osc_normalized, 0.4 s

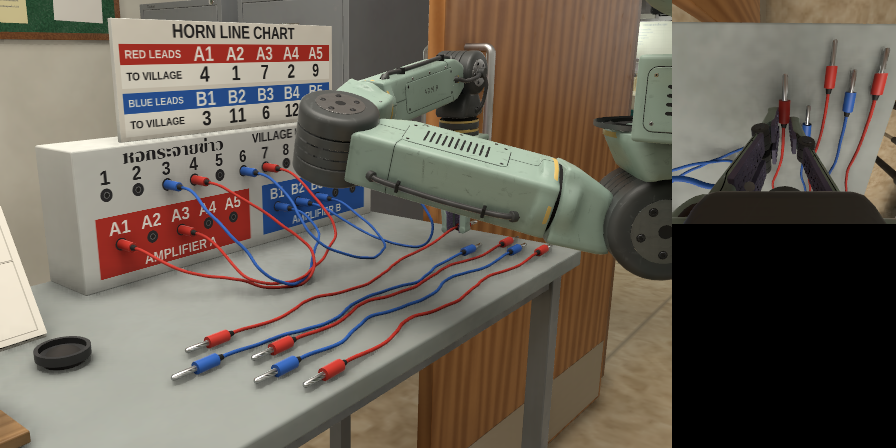R 580 -210 46, 0 -5 -100, -100 1 0, 12. Base. Camera 31 767 324, 62 -74 -25, -77 -64 -1

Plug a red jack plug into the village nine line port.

[0.193, 0.095, 0.378, -0.006, -0.004, 0.422, 0.99, 0.000, 0.000, 0.000]
